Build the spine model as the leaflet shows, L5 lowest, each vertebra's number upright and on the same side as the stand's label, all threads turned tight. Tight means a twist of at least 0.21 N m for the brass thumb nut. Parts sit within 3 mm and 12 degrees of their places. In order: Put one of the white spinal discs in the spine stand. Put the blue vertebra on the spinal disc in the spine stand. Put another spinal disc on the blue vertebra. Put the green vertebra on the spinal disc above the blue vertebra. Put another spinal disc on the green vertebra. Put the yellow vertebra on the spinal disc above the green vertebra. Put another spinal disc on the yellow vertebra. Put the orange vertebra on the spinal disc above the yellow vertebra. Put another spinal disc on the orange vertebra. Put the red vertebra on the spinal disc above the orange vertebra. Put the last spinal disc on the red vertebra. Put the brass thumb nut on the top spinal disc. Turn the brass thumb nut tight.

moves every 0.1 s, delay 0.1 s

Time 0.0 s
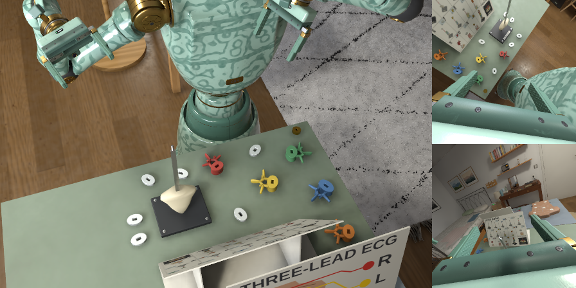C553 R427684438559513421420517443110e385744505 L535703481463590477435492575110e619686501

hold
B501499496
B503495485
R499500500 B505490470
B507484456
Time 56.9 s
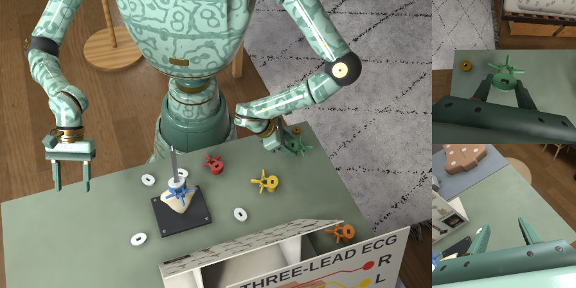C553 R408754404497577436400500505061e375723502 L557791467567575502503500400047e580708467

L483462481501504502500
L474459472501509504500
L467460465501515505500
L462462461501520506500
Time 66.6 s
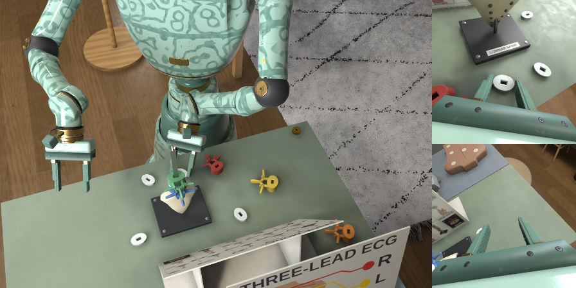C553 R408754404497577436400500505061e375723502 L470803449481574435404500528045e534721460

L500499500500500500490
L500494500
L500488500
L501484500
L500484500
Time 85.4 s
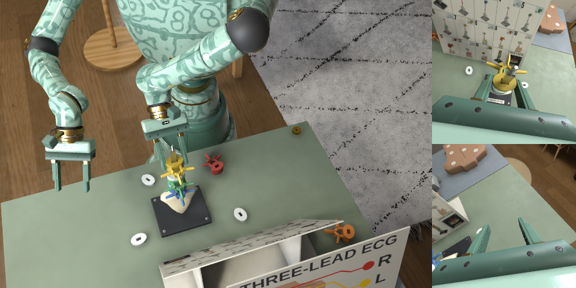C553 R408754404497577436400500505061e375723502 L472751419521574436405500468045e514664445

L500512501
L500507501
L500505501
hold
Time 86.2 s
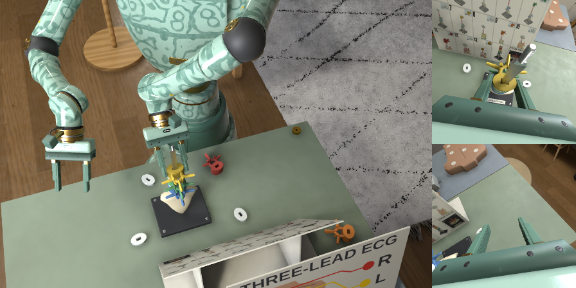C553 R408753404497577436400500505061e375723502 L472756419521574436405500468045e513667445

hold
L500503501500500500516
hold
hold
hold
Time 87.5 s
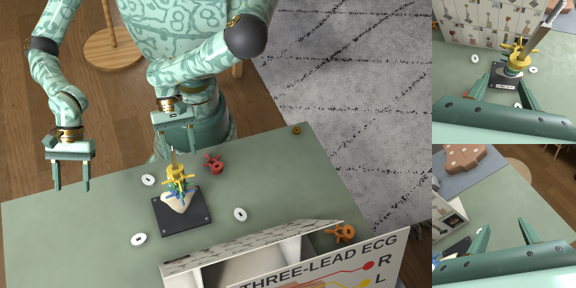C553 R407754404497577436400500505061e375723502 L477760436513583446402504482061e522667443

L531531503520525505509
L531527497517527508500e576513503
L531524491513528511500e583522513
L532521486508529514500e581525522
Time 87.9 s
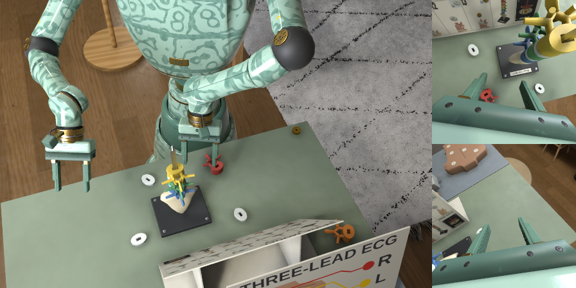C553 R407754404497577436400500505061e375723502 L489773436490594468402496520070e552674443

L532519481501530515500e573526529
L531517478493530517500e562526533
L530517475483528515500e551531536
L529518473474526512500e543540540
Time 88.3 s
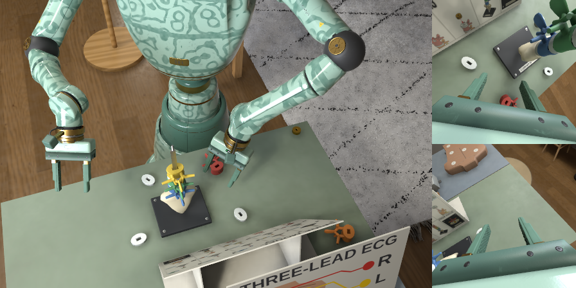C553 R408754404497577436400500505061e375723502 L502780427458588478422478558070e578684456

L528521473472521507500e531544539
L526525474476514503500
L519525479484507500500
L511523486
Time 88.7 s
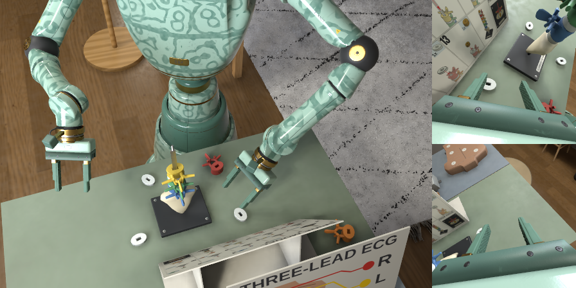C553 R408753404497577436400500505061e375723502 L512790416443574463442497582070e585700467

L505517491497500500500
L502511496
L500507499
L500503499
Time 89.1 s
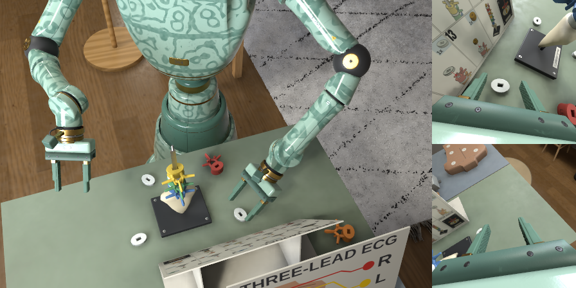C553 R408754404497577436400500505061e376723502 L514796413443572460443500582070e583704467

L500502499
hold
hold
hold
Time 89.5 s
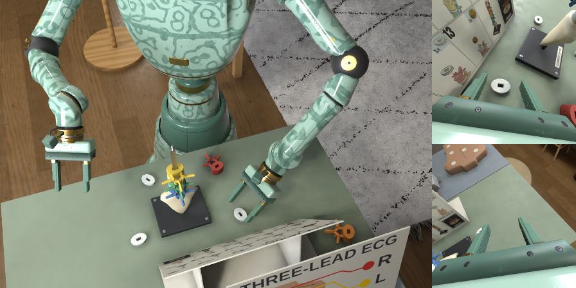C553 R408754404497577436400500505061e376723502 L514797413443572460443500582070e582705467

L501502500500498500500
L503505499500497500500
L503508499
L502510500500498500500
L500509500
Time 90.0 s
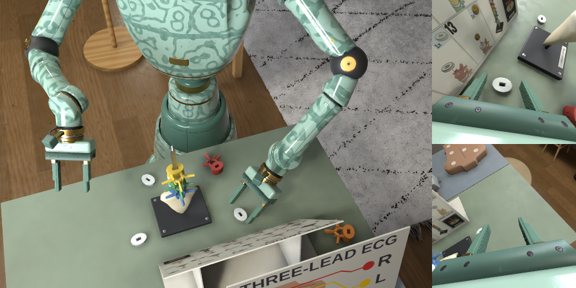C553 R408754404497577436400500505061e375723502 L515799413444572459441500580070e582707469

L500507500500500500490
L500504500
hold
L500501501
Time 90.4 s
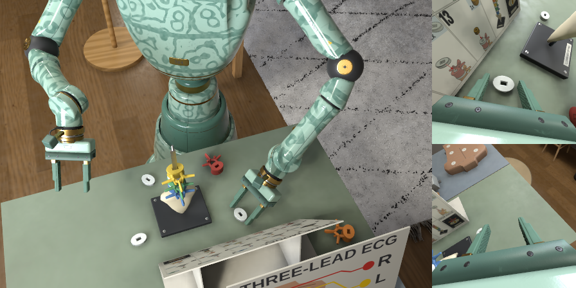C553 R408754404497577436400500505061e375723502 L515803413445572458440500580060e580710469

L500500501500500500460
L500500500500500500460
L500500498499499500490
L500500500500499500490
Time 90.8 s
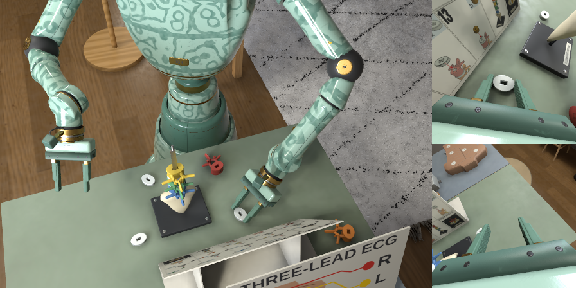C553 R408754404497577436400500505061e375723502 L515803413444572459440500580045e580710469

L500499501500500500490
L500494500
L500488500
L500484500
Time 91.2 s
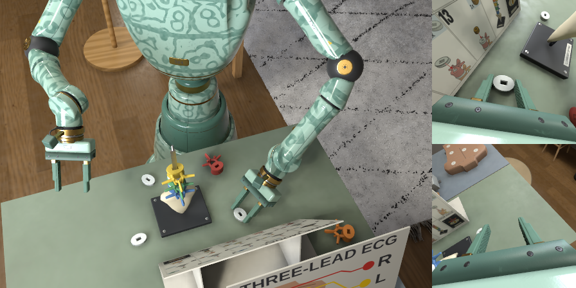C553 R408754404497577436400500505061e375723502 L515802413445572458440500580045e581709469

L500484501e509492503
L500489501e506496503
L500496501
hold
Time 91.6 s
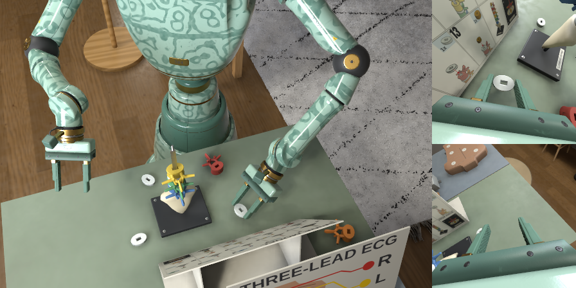C553 R408754404497577436400500505061e375723502 L515796413445572458440500580045e584706470

hold
L499490500
L499478500501499500500
L496466500505495501500
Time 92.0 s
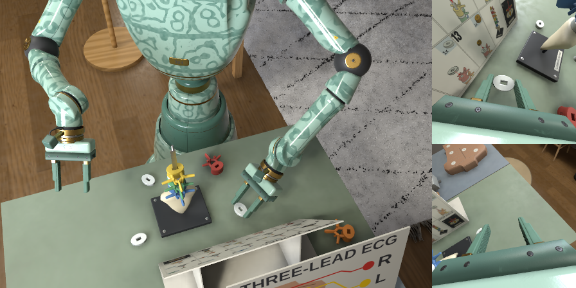C553 R408754404497577436400500505061e375723502 L514792412445572458439500580045e586704470

L491458501510491502500
L486451500517481502500
L482448500523472500500
L478447501520467495500
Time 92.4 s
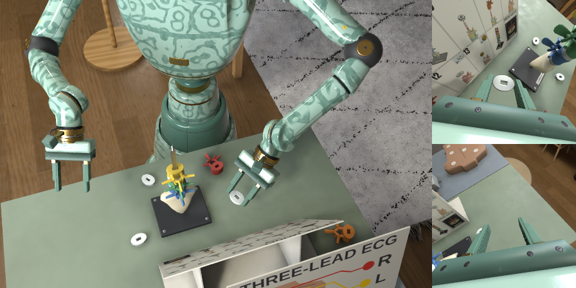C553 R408754404497577436400500505061e375723502 L510775413451578461425485565045e589697469

L476447500512466491500e477483471
L475447497503467489500e466481464
L475446496497468489500e457479462
L475446496492470490500e449467461
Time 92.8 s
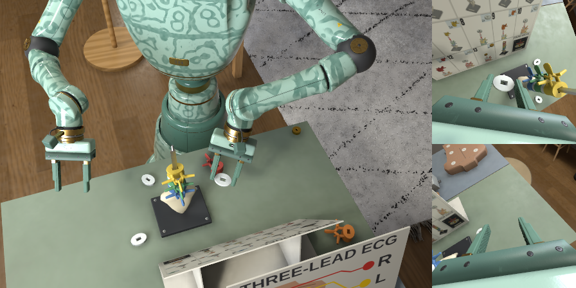C553 R408754404497577436400500505061e375723502 L501754412480588456403489521045e581690459

L475445496488471491500e438446461
L474445496485473492500e431437468
L471447496484475494500e425435480
L468459499487482496500e431447491
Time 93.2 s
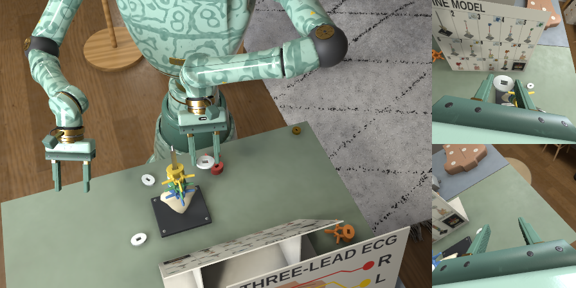C553 R408754404497577436400500505061e376723502 L490732411511579440402500482045e558671445

L467472503491489498500e441460499
L471487505496495499500e455477502
L476495505e467486504
L484500504e480492503
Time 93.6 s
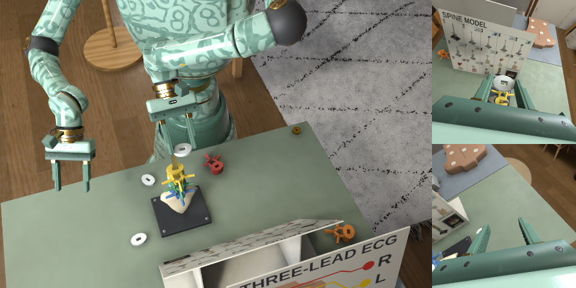C553 R407754404497577436400500505061e376723502 L477722412522572435405500468045e533654443

L491500503e489495502
L496500501e493495502
L498500501e494495502
L499500501
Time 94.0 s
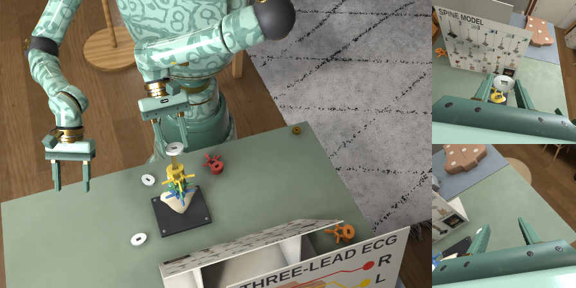C553 R408754404497577436400500505061e376723502 L474722413522572434405500468045e526651444

L499500501
hold
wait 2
L499500504
L498501508
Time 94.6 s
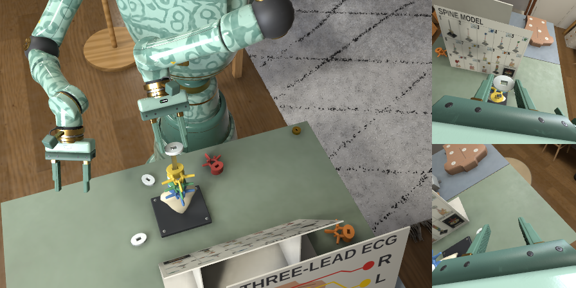C553 R408754404497577436400500505061e375723502 L473723414522572435405500469045e526651444

L497502511
L497502511
L497502510
L498503508e493496502
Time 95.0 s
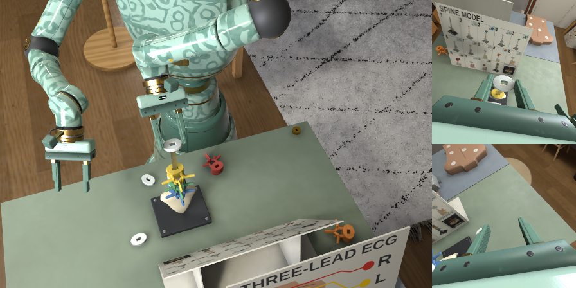C553 R408754404497577436400500505061e375723502 L472723418522572434405500469045e524651445

L499504505e492494503
L499504502
L500506500
L500506499
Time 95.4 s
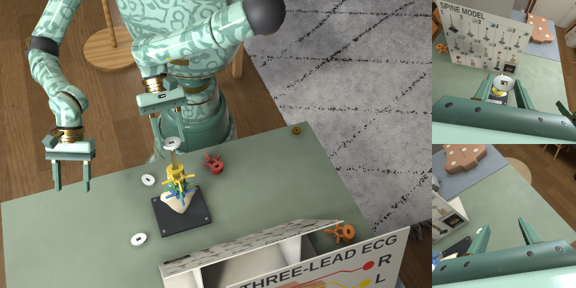C553 R408754404497577436400500505061e376723502 L472725419522572434405500469045e522650445

L500508500
L500510501
L500510501
L500510501
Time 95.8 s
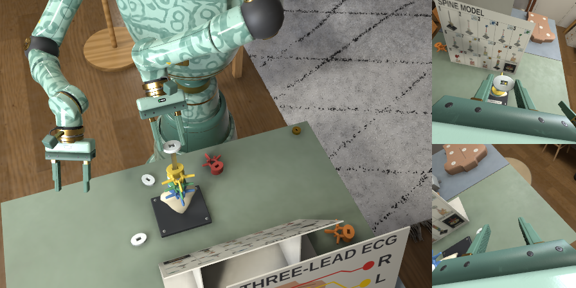C553 R408754404497577436400500505061e376723502 L472729419522572435405500468045e521653445

L500513501
L500517501
L500523501500501500500
L500528501
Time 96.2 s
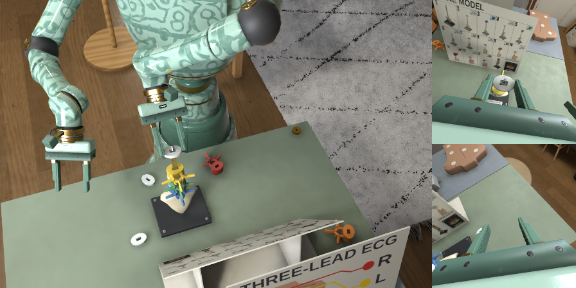C553 R408754404497577436400500505061e376723502 L472736419522572434405500468045e519658444

L500529501
L500526501
L500520500
L500514501
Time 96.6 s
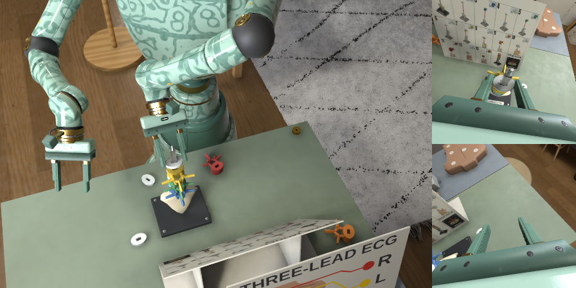C553 R408754404497577436400500505061e376723502 L472746419522572434405500469045e517664444

L500509501
L500505500
L500503500
hold
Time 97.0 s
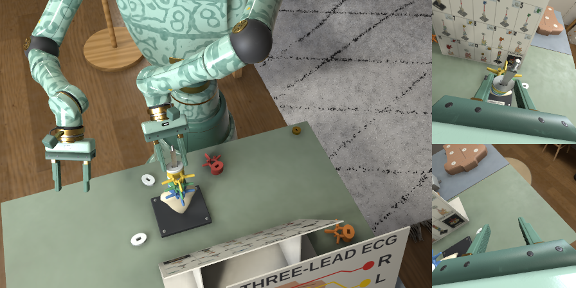C553 R408753404497577436400500505061e376723502 L472750419522572434405500469045e516667444

hold
L500503500501500500516
hold
hold
hold
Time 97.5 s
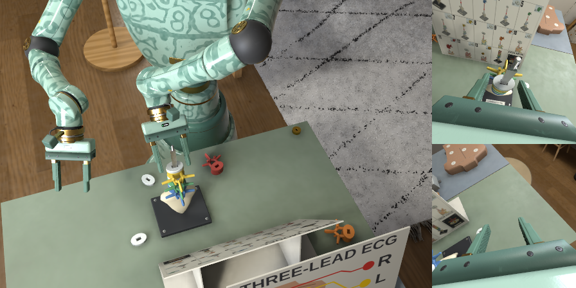C553 R408754404497577436400500505061e376724502 L472751419522572434405501469061e516668444

L500495505
L498489512
L499481522501499500500
L504474532503498499500
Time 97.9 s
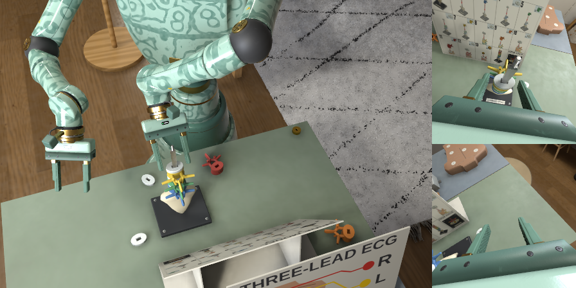C553 R408754404497577436400500505061e375723502 L471749421522572434405500469061e516666444

L511474537509494498500
L517478537516490496500
L518485531521487495500
L518490525523486495500
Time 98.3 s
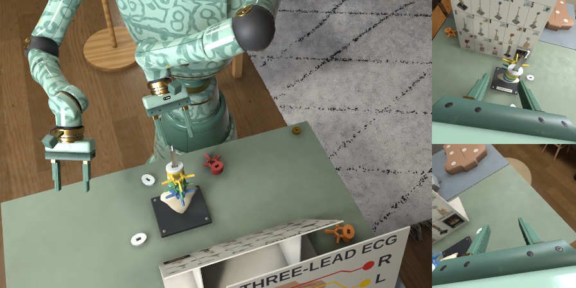C553 R408754404497577436400500505061e375723502 L476738437530581449408509461061e520658444

L516493521524486495500
L515495518524486495500
L514496517524486496500
L514496516524486496500
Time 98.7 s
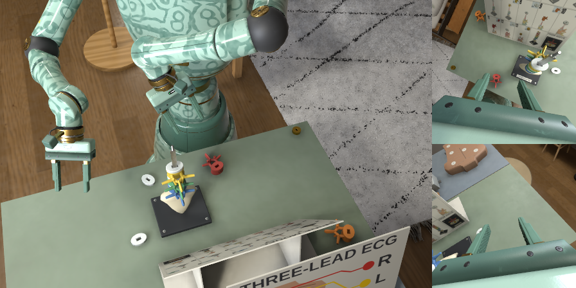C553 R408754404497577436400500505061e375723502 L482735445543589485419531451061e526660443

L514497515523486496500
L514497514523486497500
L514498515523486497500
L513498514523486497500
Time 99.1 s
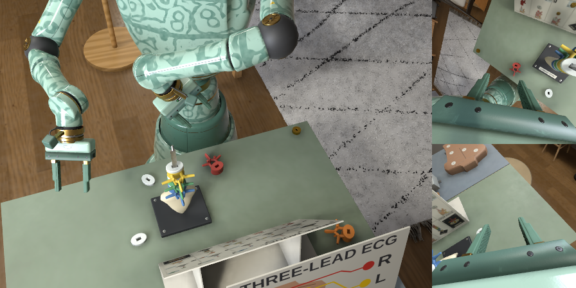C553 R408754404497577436400500505061e375723502 L487734451546586520429549449061e530663442

L513499514523486497500
L513498513523486498500
L513499513523486498500
L512499512522486498500
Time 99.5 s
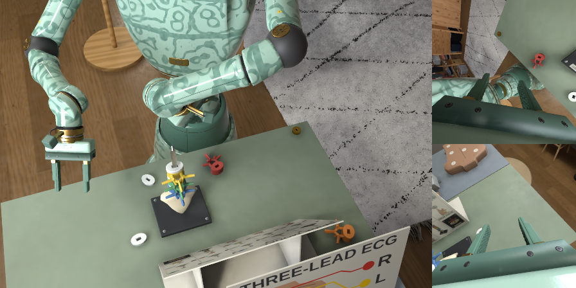C553 R408754404497577436400500505061e375723502 L493733457540569560443570458061e537671441

L512499512522486498500
L512500511522486499500
L512500511523485499500
L511500511523485499500
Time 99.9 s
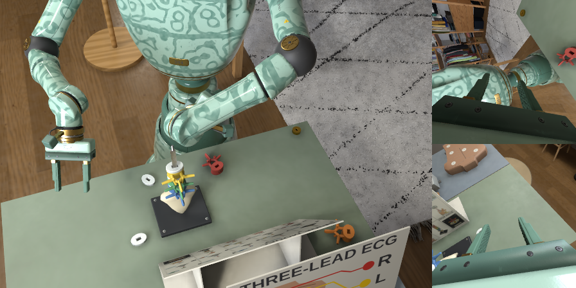C553 R408754404497577436400500505061e375723502 L498733461527544586452583472061e544679442

L511500511522485499500
L511501510522485498500
L510501510522485498500
L509502509521484499500
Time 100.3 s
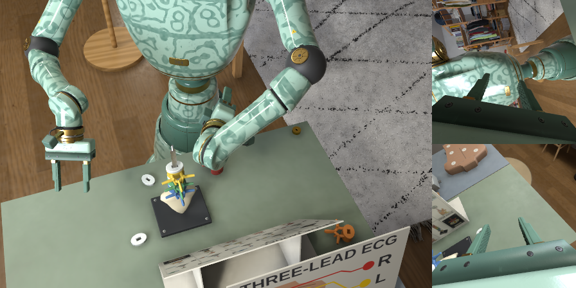C553 R408754404497577436400500505061e375723502 L503733465507513599458590491061e551688445

L510503509521484499500
L510503508522484499500
L509503507522484498500
L508504506521484498500
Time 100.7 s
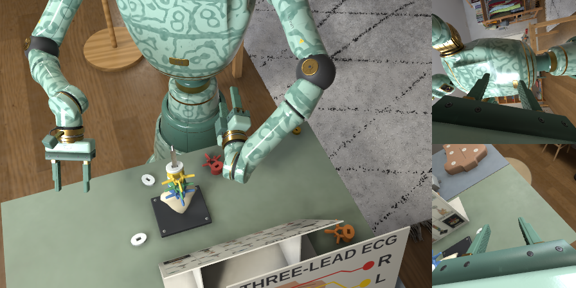C553 R408754404497577436400500505061e375723502 L507734468483482597459591510061e559698450

L508505506521484498500
L508506505521484498500
L508507503521484498500
L507507501521483498500
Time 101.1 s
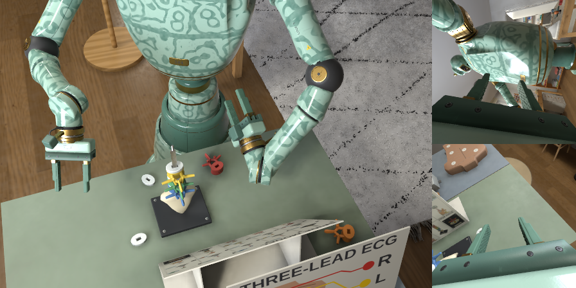C553 R408754404497577436400500505061e375723502 L510737470461455581458586528061e566707458

L507508500521483498500
L507508498521483498500
L506508497521484497500e514515521
L506508496521484497500e516513523
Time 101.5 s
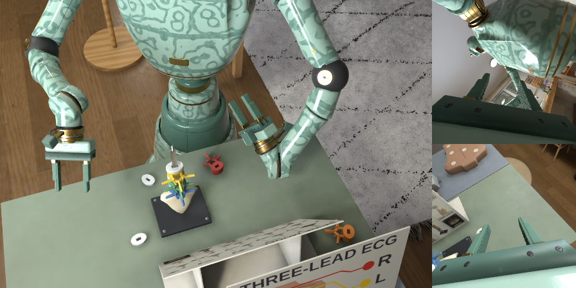C553 R408754404497577436400500505061e375723502 L513740469443436552452577542061e572714466

L506508495521483497500e515510521
L506508494521483496500e515507519
L505508493522484496500e515504517
L505507492522484496500e514501514
